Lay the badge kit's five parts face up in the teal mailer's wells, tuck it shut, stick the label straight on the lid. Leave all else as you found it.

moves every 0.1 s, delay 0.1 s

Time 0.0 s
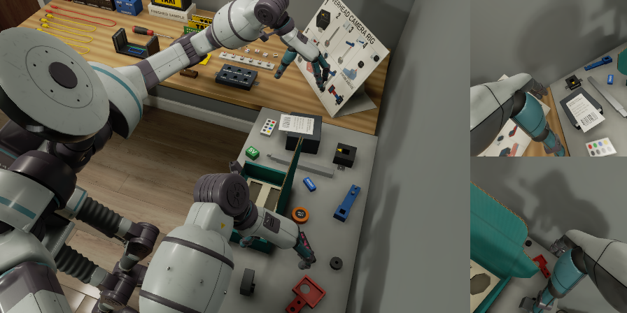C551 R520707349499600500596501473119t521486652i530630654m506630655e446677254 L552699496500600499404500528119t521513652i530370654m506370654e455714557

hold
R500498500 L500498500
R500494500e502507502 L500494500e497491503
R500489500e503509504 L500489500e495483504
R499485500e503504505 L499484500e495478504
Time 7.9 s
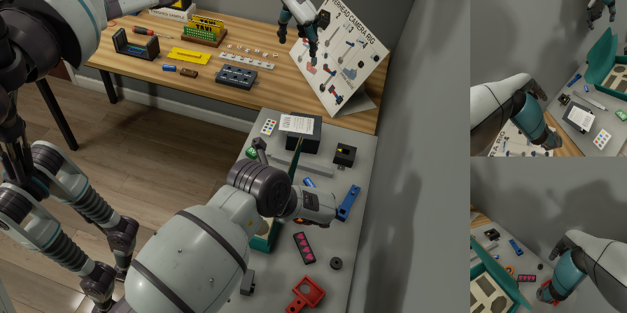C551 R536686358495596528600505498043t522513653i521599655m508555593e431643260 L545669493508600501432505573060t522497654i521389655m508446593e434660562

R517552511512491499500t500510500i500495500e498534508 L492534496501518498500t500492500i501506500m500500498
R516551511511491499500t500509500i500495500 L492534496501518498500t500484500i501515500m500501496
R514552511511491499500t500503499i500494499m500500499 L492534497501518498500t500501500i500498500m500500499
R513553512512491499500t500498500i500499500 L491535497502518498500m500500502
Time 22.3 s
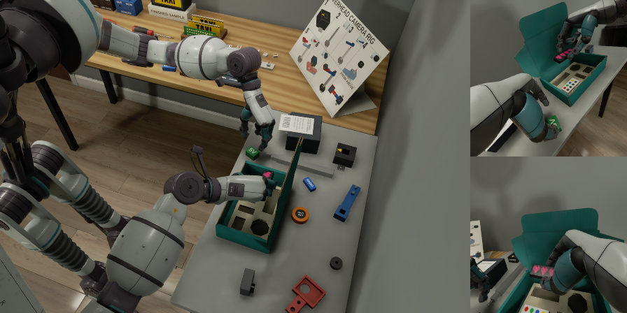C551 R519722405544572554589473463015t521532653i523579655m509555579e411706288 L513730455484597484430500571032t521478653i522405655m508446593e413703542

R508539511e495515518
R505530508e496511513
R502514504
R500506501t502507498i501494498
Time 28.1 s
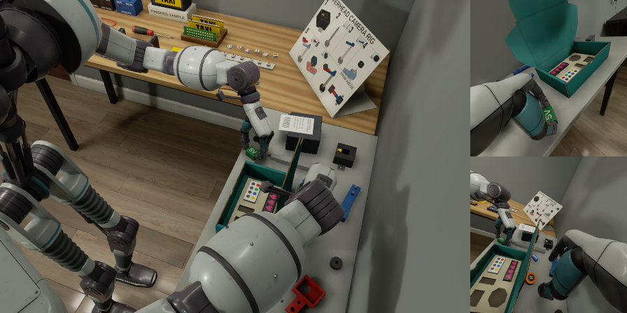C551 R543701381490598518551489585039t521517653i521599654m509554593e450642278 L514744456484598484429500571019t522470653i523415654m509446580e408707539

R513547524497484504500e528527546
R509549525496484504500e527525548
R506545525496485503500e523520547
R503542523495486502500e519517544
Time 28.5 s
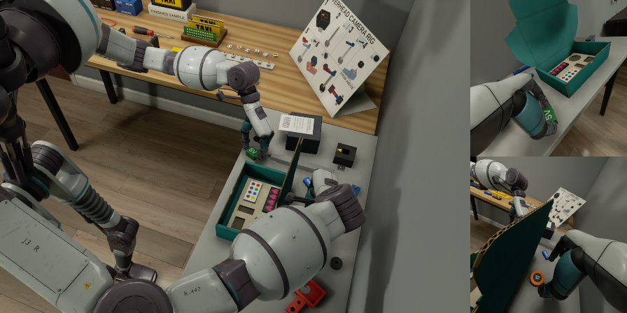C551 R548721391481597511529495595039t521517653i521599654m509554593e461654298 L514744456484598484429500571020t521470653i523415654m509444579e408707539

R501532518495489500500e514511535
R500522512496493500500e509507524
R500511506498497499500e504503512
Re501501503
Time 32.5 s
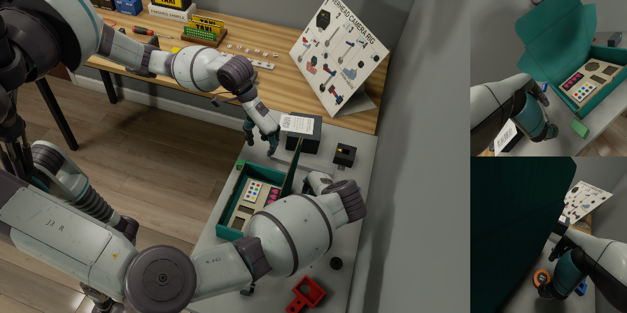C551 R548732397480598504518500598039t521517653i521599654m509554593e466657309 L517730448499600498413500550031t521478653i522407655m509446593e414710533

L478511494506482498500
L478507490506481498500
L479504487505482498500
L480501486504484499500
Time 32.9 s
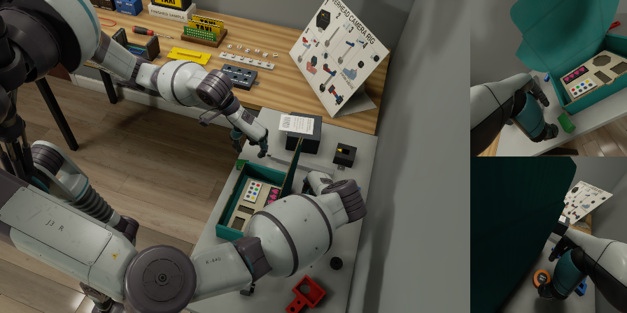C551 R548732396480598504518500598039t521517653i521599654m509554593e466657309 L508733445501600505403500525031t521478653i522407655m509446593e406719524

L485500489504488499500
hold
L498500498501499500500
hold
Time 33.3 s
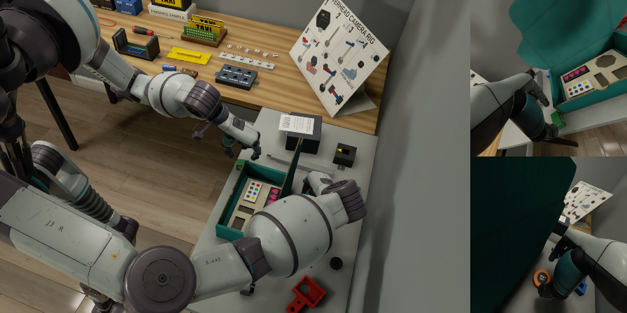C551 R548732396480598504518500598039t521517653i521599654m509554593e466657309 L505733442502600509401501514031t521478653i522407655m509446593e405723519

hold
L500509500
L501519501500499501500
L500523501
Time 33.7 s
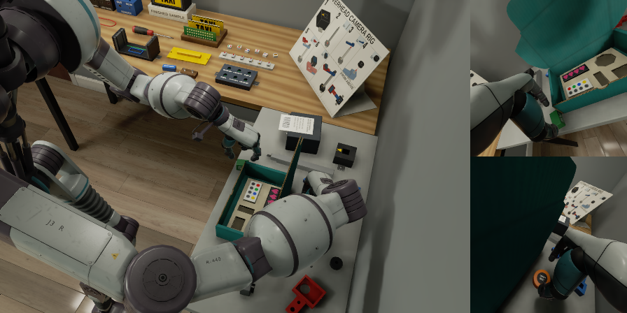C551 R548732396480598504518500598039t521517653i521599654m509554593e466657309 L505737442501600509401500514031t521478653i522407655m509446593e403723518

L500522501500499500500t500496500i500504500
L500518501t500493500i501507500
L500513500t500493500
L500507500t500495500i501507500
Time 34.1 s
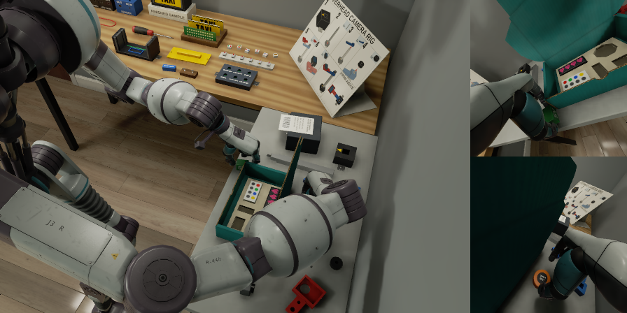C551 R548732397480598504518500598039t521517653i521599654m509554593e466657309 L505744443501600509401500513023t522472653i523412655m509446593e399724518

Lt500496500i501507500
Lt500499499i500504499
Lt500495499i500506498m500500498
Lt501491498i501509498m500501496
Lt501490498
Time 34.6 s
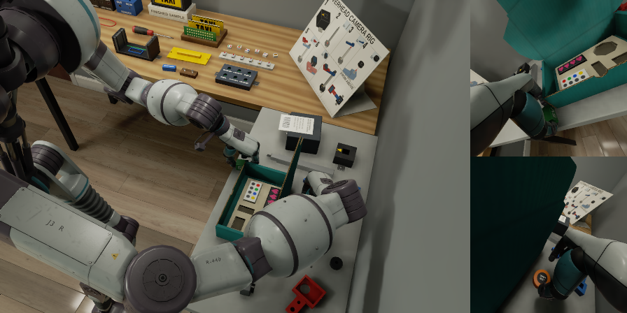C551 R548732396480598504518500598039t521517653i521599654m509554593e466657309 L505745443501600509401500513021t521472653i523415655m509446592e399724518

Lt501489498i501509498m500500496
Lm500500496
L500499500499500500500m500500496
L501496502495500501500m500500496
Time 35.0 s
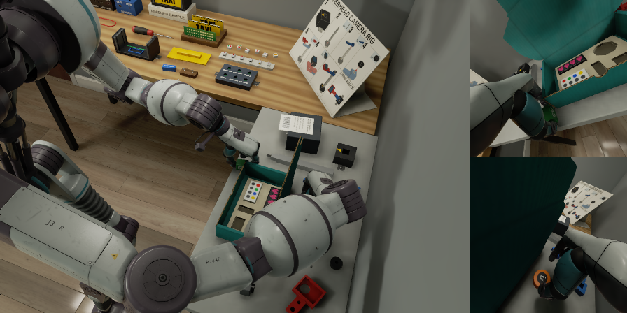C551 R548732396480598504518500598039t521517653i521599654m509554593e466657309 L505745442501600509401500513019t522471653i523415655m509446587e399724518

L502494505490500501500
L503494509486499501500m500500496
L504496512482499502500
L506498514481499502500m500500496
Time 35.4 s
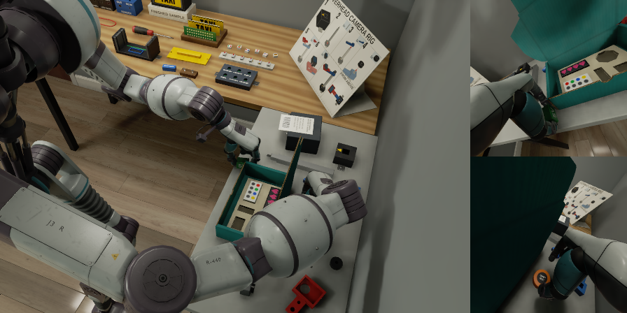C551 R548732396480598504518500598039t521517653i521599654m509554593e466657309 L506743444499600492401500512019t522471653i523415655m509446582e393722522

L508499516481499502500
L508500517481499502500
L509500518481500501500m500498499
L509501519481499501500
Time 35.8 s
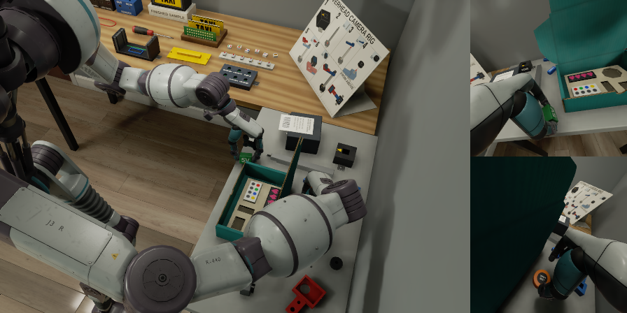C551 R548732396480598504518500598039t521517653i521599654m509554593e466657309 L509742450496593465401500511020t522471653i523415655m509446579e386718527

L509502520480499502500
L509503519480499502500
L509503519481499501500
L508504518481499502500e494503496
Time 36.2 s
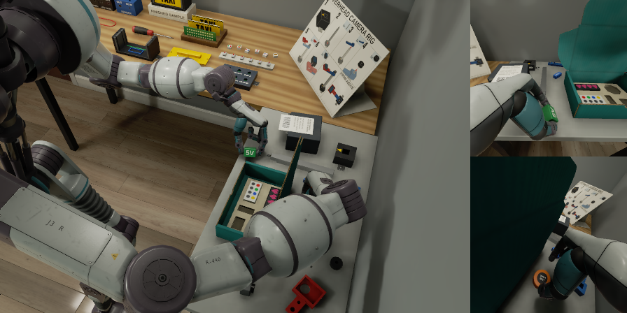C551 R548732397480598504518500598039t521517653i521599654m509554593e466657309 L513742457494579439400500510020t522471653i523415655m509444579e382716529

L508504516481499502500
L507504513481499502500
L506505512481499502500
L504507509481499502500
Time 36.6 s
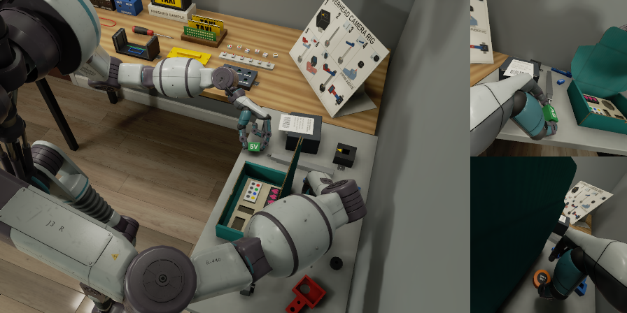C551 R548732396480598504518500598039t521517653i521599654m509554593e466657309 L516743463493559420400500509020t522471653i523415655m509444579e382719525

L503507507482499501500
L502508504486499501500
L501509502490500501500t500493499i501507499
L500506500495500501500t500498500i500502500
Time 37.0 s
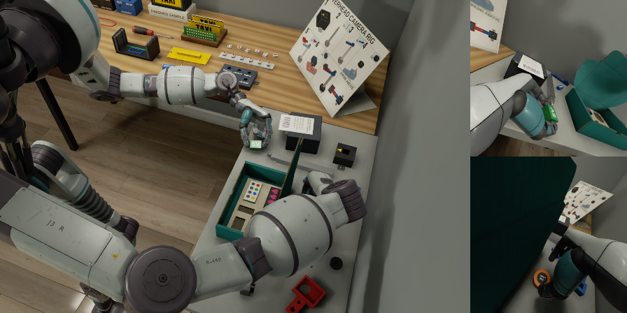C551 R548732397480598504518500598039t521517653i521599654m509554593e466657309 L517746465493538408400500507020t522471653i523415655m509444579e382724517

Lt500501500i500499500
hold
Lt500501500i500499500
Lt500501500
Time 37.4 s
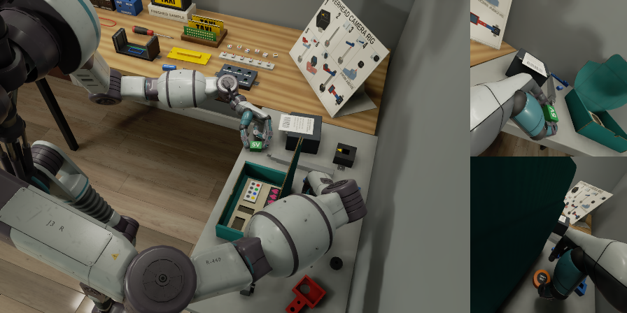C551 R548732397480598504518500598039t521517653i521599654m509554593e466657309 L517747465493536407400500507023t521473653i522414655m509444579e382725516

Lt500503500i499497500
Lt500507500i499493500m500501504
Li499493500m500500507
Lt500504500m500500507
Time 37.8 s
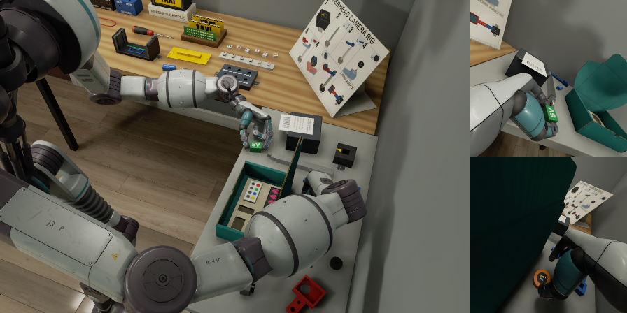C551 R548732396480598504518500598039t521517653i521599654m509554593e466657309 L517746465493536407400500507029t521477653i522409655m509445581e382725516

Lt500501500m500500508
Lm500501506
Lm500501506
hold
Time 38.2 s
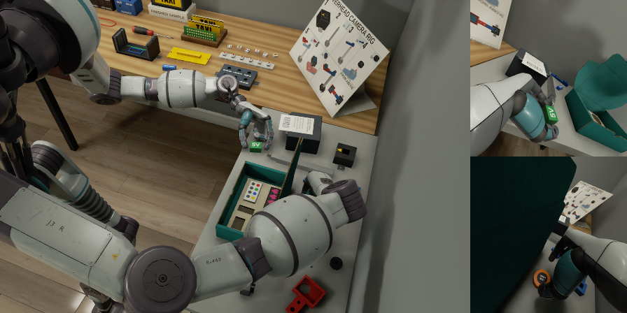C551 R548732396480598504518500598039t521517653i521599654m509554593e466657309 L517746465493536407400500507033t521479653i521406655m509445590e382725516

hold
hold
L500500500501500500500
L500497499507500499500
L500493499514500499500
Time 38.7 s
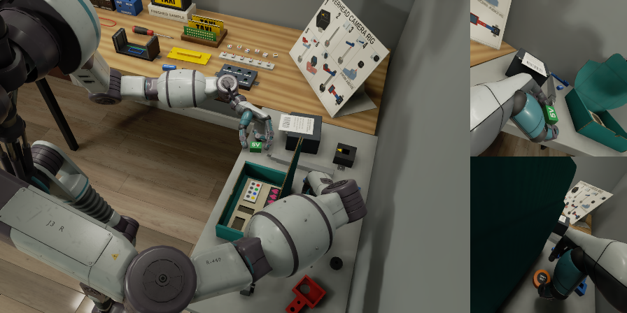C551 R548732397480598504518500598039t521517653i521599654m509554593e466657309 L517746465493540408400500507033t521479653i521406655m509446593e382724518

L500490499518500499500
L499491498519500499500
L499491497519500498500
L500491497520500498500e505486519
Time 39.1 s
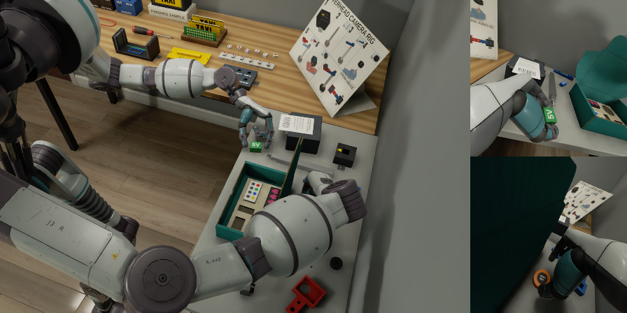C551 R548732397480598504518500598039t521517653i521599654m509554593e466657309 L517743465494563423400500507033t521479653i521406655m509446593e382717529

L500491497520500498500e508488516
L500491497519500499500e510490513
L500492497519500499500e512492511
L500492497520501498500e514493509
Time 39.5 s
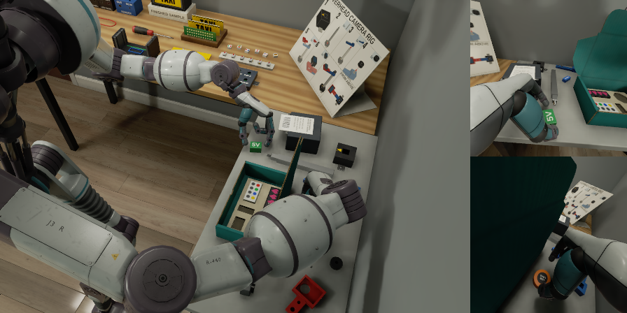C551 R548732396480598504518500598039t521517653i521599654m509554593e466657309 L517741465496583444400500507033t521479653i521406655m509446593e386712535

L499493497520501499500
L500492496519500499500
L500493497518500499500
L500494498515500499500
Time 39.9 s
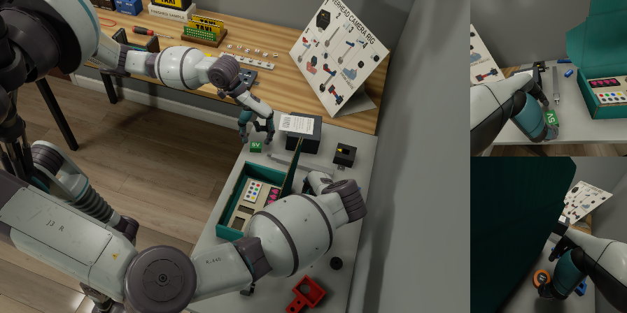C551 R548732396480598504518500598039t521517653i521599654m509554593e466657309 L517738464497595470400499507033t521479653i521406655m509446593e393710537

L500496498509500499500
L500499499
hold
hold
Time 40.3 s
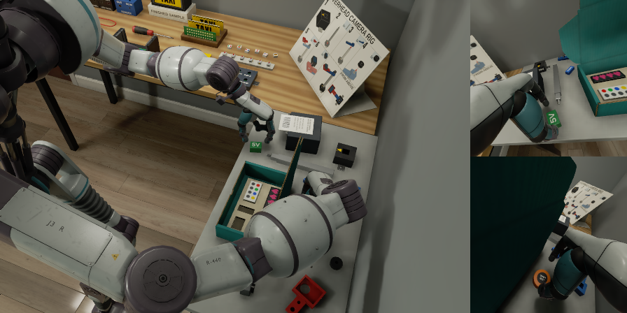C551 R548732397480598504518500598039t521517653i521599654m509554593e466657309 L517737464498597477400500507033t521479653i521406655m509446593e396710538

L499507498500501500500
L499515496t500498500i500503500
L499517497500501500500t500495500i501506500
L500513499t500495500i501506500
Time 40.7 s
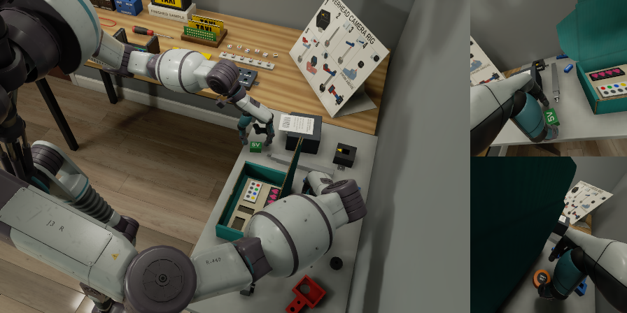C551 R548732396480598504518500598039t521517653i521599654m509554593e466657309 L517742463498597478400500508030t521478653i522408655m509446593e395711536

L500507500t500495500i501507500
Lt500496500i501506500
Lt500496500i501506500
Lt500496500i500503500
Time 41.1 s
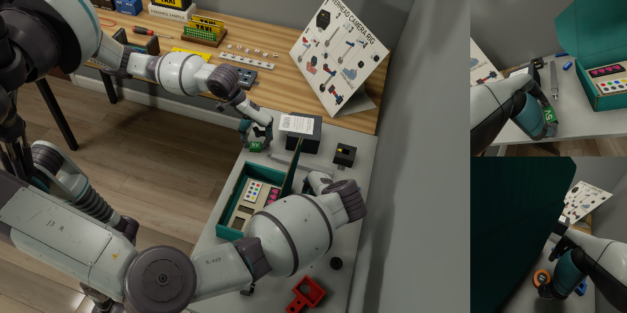C551 R548732396480598504518500598039t521517653i521599654m509554593e466657309 L517744463498597477400500509022t521473653i523415655m509446593e394711536

Lt500497499i500504499
Lt501494499i501507498m500500497
Lt501491498i502510497m500501496
Li501509498
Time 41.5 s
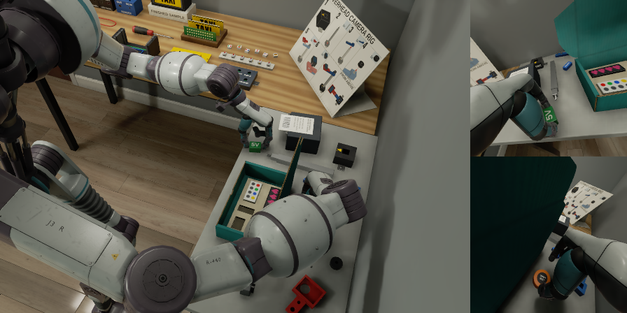C551 R548732396480598504518500598039t521517653i521599654m509554593e466657309 L517744463498597477400500509021t521473653i523417655m509446590e394711536

L500499499t501490498i501509498m500500496
L500491499500502499500m500500496
L499482498500505499500m500500496
L498475493500511498500m500500496
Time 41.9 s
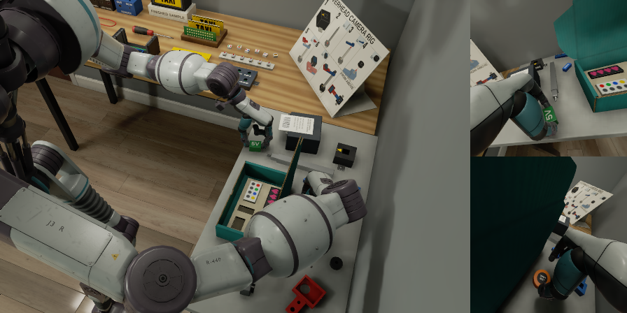C551 R548732396480598504518500598039t521517653i521599654m509554593e466657309 L516740463498597478401501512020t522472653i523417655m509446585e395709538

L497474488500516498500
L496476483499519498500m500500496
L495478480499519498500
L494480477499519498500m500499497
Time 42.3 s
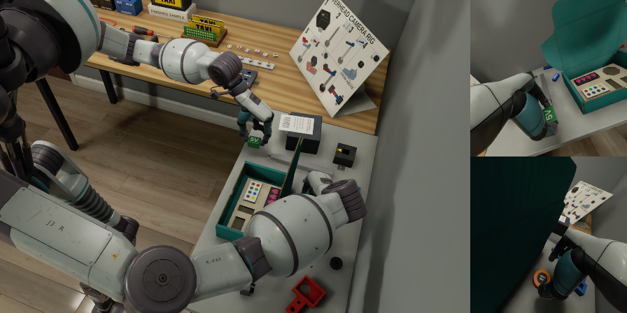C551 R548732397480598504518500598039t521517653i521599654m509554593e466657309 L515730456496598478407504537020t522472653i523417655m509446581e403701545

L494482475499519498500
L494486473498519498500
L494489472498519498500m500499499e522494500
L494492471499519498500e523497496
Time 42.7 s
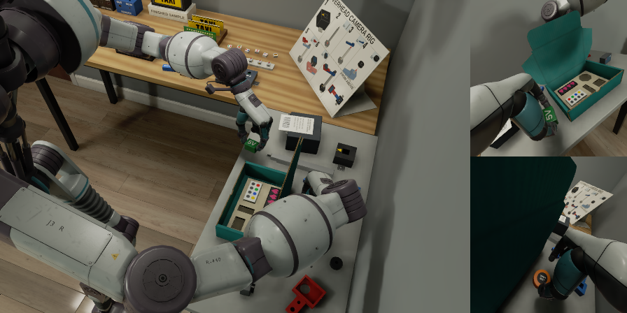C551 R548732397480598504518500598039t521517653i521599654m509554593e466657309 L512723445493597479421508561021t522472653i523417655m509445579e413696548

L494494471499519498500e524499494
L494496470498519498500
L494498470498519498500
L495499470499519498500
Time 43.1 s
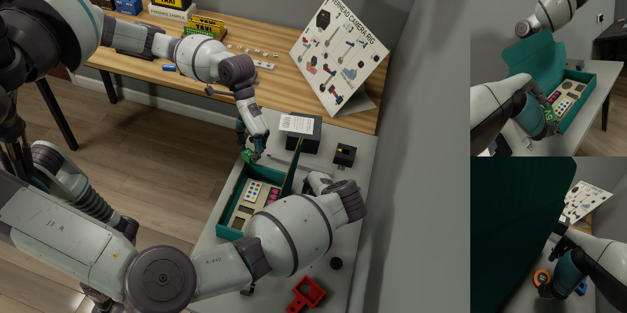C551 R548732397480598504518500598039t521517653i521599654m509554593e466657309 L509721432491598480442512580021t522472653i523417655m509444579e423696544

L494501470499519498500
L494503469499518498500
L495504469499518498500
L495505470499519498500
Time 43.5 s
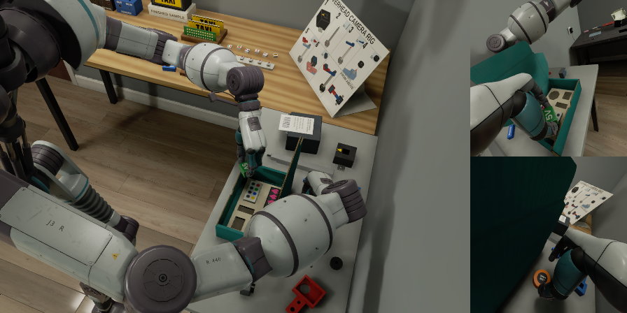C551 R548732397480598504518500598039t521517653i521599654m509554593e466657309 L506722419489598482467514593021t522472653i523417655m509444579e434699537

L495506471499519498500
L495507471499518497500
L495508471499518497500
L495510471499519498500
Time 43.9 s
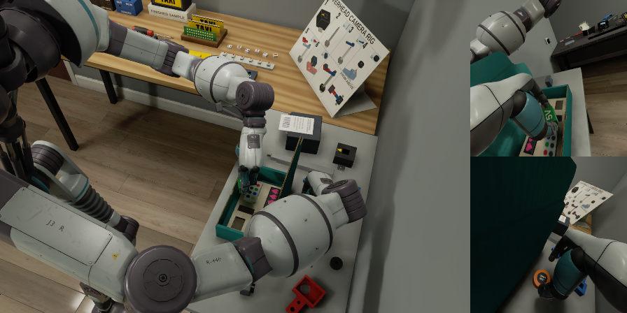C551 R548732397480598504518500598039t521517653i521599654m509554593e466657309 L504726406489598484494516599021t522472653i523417655m509444579e444703526

L495510471499519498500
L496511472499518498500
L496511473499518498500
L496510475500516498500
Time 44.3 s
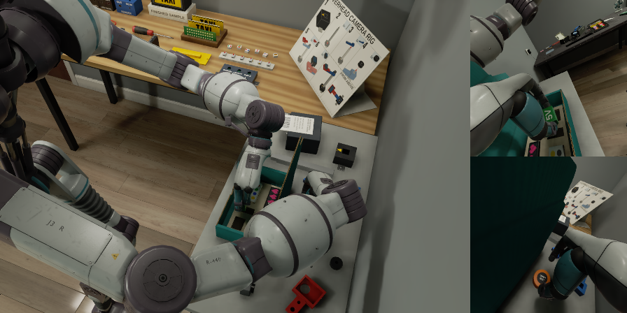C551 R548732396480598504518500598039t521517653i521599654m509554593e466657309 L502730394488598485523517596021t522472653i523417655m509444579e452707513

L496508479500513498500
L498505488500508499500
hold
hold
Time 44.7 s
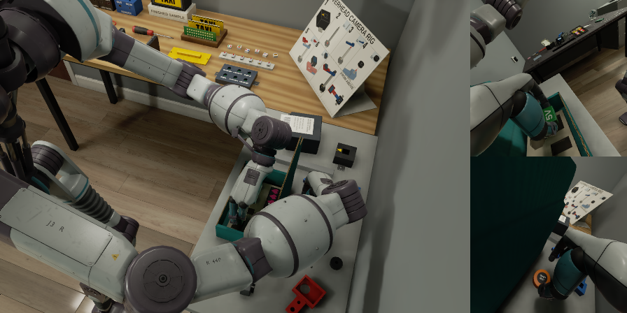C551 R548732396480598504518500598039t521517653i521599654m509554593e466657309 L501733388488598487535516592021t522472653i523417655m509444579e457708506

hold
hold
hold
L499506499498500499500
L498512499497500498500
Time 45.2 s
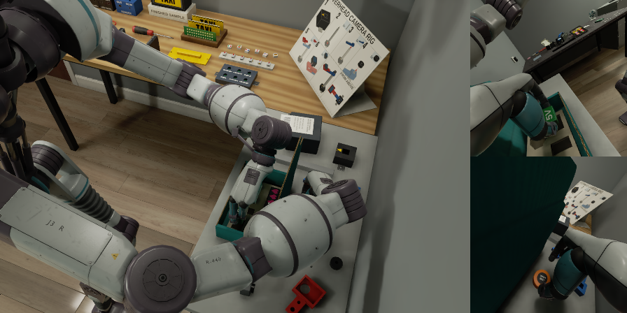C551 R548732396480598504518500598039t521517653i521599654m509554593e466657309 L501733388488598487535517592021t522472653i523417655m509444579e456708506

L498513500
L500510500498500499500
L500508500
L500506500500500500500
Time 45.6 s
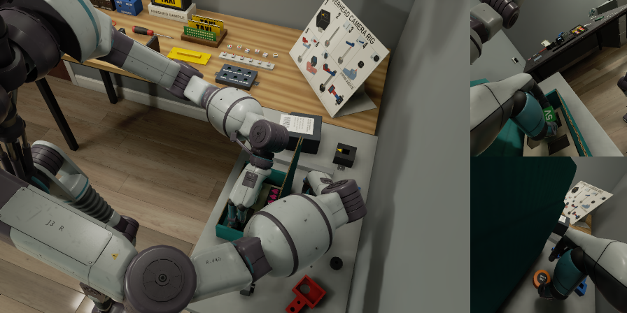C551 R548732397480598504518500598039t521517653i521599654m509554593e466657309 L500738388490598483535519592021t522472653i523417655m509444579e453710507

L500503500
L500502500
L499501502
L499501503e497502500
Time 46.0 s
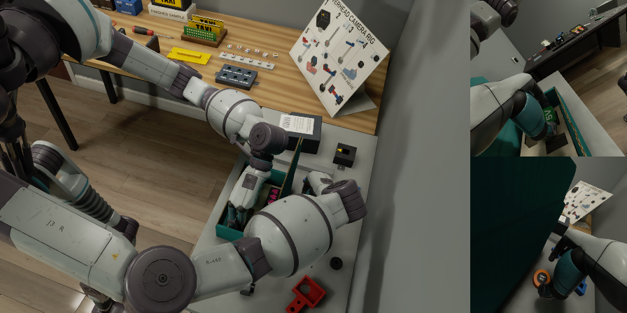C551 R548732396480598504518500598039t521517653i521599654m509554593e466657309 L500739388490598484535519592021t522472653i523417655m509444579e453710507

L499501502
L499502500t501493499i501507499
Lt500498500i500502500
L500501500t500501500i500499500
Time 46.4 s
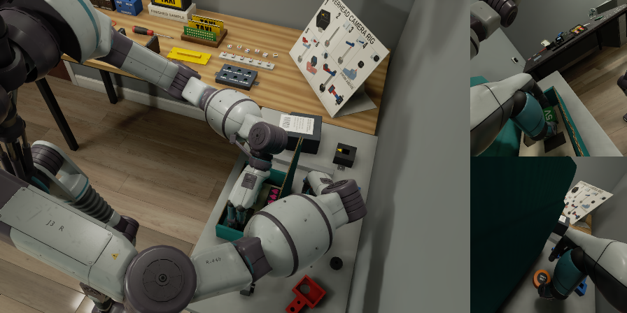C551 R548732397480598504518500598039t521517653i521599654m509554593e466657309 L500740389490598484535519592021t522472653i523416655m509444579e452711507

hold
Lt500501500
Lt500501500i500499500
Lt500503500i499497500
